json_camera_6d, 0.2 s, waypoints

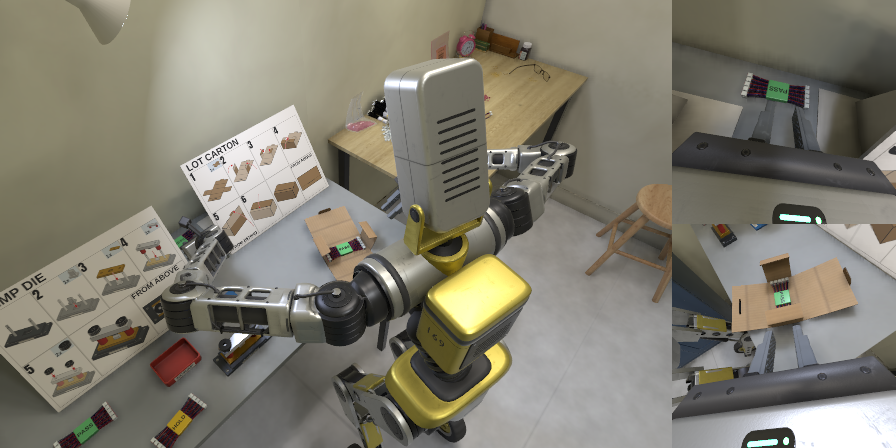R 156 -38 1228, -69 67 27, -41 -67 62, 26. L -429 52 1235, -61 0 79, 66 -56 50, 26. Base. Camera 991, -1 -68 -74
{"right": {"position": [0.156, -0.038, 1.228], "rotation": [-0.600, -0.316, -0.735, -0.408, -0.670, 0.620], "gripper": 0.026}, "left": {"position": [-0.429, 0.052, 1.235], "rotation": [-0.446, -0.827, -0.342, 0.658, -0.562, 0.502], "gripper": 0.026}, "base": [0.000, 0.000, 0.000]}

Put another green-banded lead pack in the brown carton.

{"right": {"position": [0.156, -0.039, 1.227], "rotation": [-0.599, -0.316, -0.736, -0.408, -0.670, 0.620], "gripper": 0.026}, "left": {"position": [-0.464, 0.039, 1.259], "rotation": [-0.442, -0.824, -0.355, 0.651, -0.566, 0.505], "gripper": 0.026}, "base": [0.000, 0.000, 0.000]}
